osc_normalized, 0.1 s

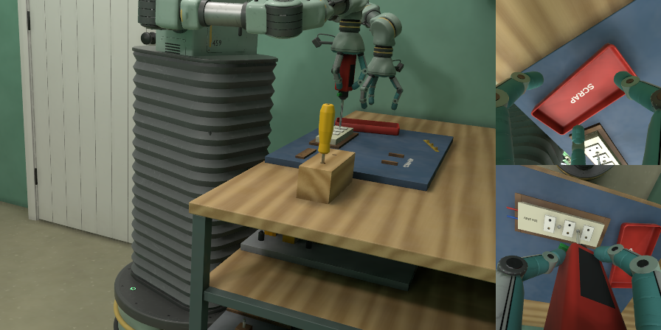R 402 197 978, 0 2 -100, -6 100 2, 40, tips 0 -25 145, 26 15 146, -25 14 146. L 394 407 902, 0 0 -100, 95 32 0, 93, tips 0 55 147, 47 -27 147, -47 -27 147. Base. Camera 1322 -1196 1180, -65 71 -27, 72 69 6

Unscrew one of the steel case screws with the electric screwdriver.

[-0.004, -0.002, -0.014, 0.000, 0.000, 0.000, 0.65, 0.000, 0.000, 0.000, 0.000, 0.000, 0.000, 0.000, 0.000, 0.000, 0.000, 0.000, 0.000, 0.000, 0.000, 0.000, -0.31, 0.000, 0.000, 0.000, 0.000, 0.000, 0.000, 0.000, 0.000, 0.000, 0.000, 0.000, 0.000]
